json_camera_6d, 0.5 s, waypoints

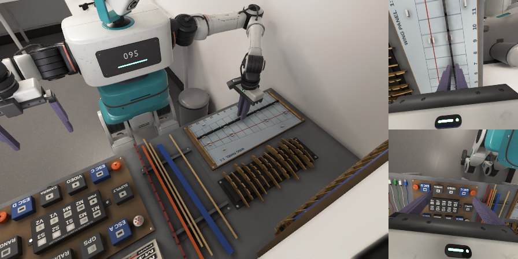R -428 17 608, -1 64 77, 88 -36 30, 128. L 211 -65 956, 0 64 77, -51 -66 55, 13. Base. Camera 1535, 1 -64 -77
{"right": {"position": [-0.428, 0.017, 0.608], "rotation": [-0.469, -0.683, 0.560, 0.883, -0.358, 0.304], "gripper": 0.128}, "left": {"position": [0.211, -0.065, 0.956], "rotation": [-0.858, 0.394, -0.329, -0.513, -0.661, 0.548], "gripper": 0.013}, "base": [0.000, 0.000, 0.000]}

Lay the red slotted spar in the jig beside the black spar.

{"right": {"position": [-0.428, 0.018, 0.608], "rotation": [-0.469, -0.683, 0.560, 0.883, -0.358, 0.304], "gripper": 0.128}, "left": {"position": [0.095, 0.016, 0.865], "rotation": [-0.487, 0.671, -0.559, -0.873, -0.381, 0.304], "gripper": 0.013}, "base": [0.000, 0.000, 0.000]}
